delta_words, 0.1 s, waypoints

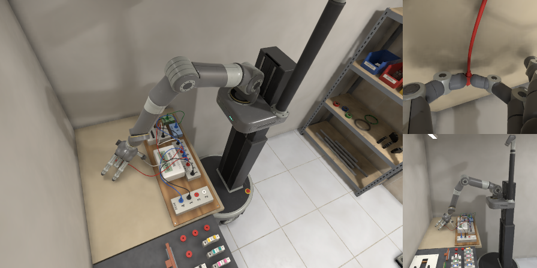R -336 1067 658, -49 87 -3, -22 -16 -96, 4, tips 0 -17 158, 30 99 175, 0 11 160, -30 102 173. Base. Camera 1952, 8 76 64, 99 -11 0

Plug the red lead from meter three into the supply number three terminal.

R up 12 tipaway 0 close 4t500505498i500499501m500492496r500499500 B500500500
